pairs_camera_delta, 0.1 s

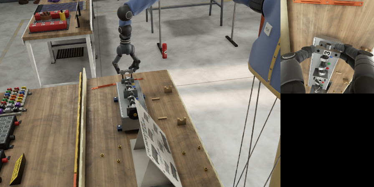R -87 -146 1932, 0 86 51, 95 -16 26, 64, tips 0 -48 176, 15 30 168, -15 47 170. Base. Camera 1081, -5 -85 -52

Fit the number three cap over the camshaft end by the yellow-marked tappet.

position x=+1 y=+2 z=+0 rotation rx=-0.2 ry=+0.1 rz=+0.8 grip=-15 thumb thumb_x=+0 thumb_y=+15 thumb_z=-3 index index_x=+0 index_y=-1 index_z=+0 middle middle_x=+0 middle_y=-20 middle_z=-4 | base forward=+0 left=+0 turn_left=+0.0
